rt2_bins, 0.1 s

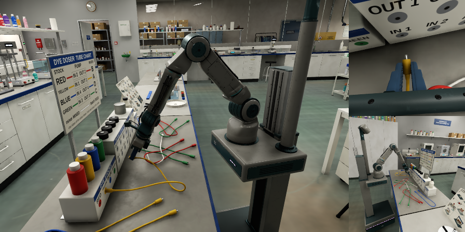R 601 -51 73, 43 -16 -89, -33 -94 0, 14. Base. Camera 581 835 599, -20 -91 -35, -97 22 -3

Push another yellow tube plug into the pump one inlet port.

0 132 126 126 128 128 132 255 128 128 128
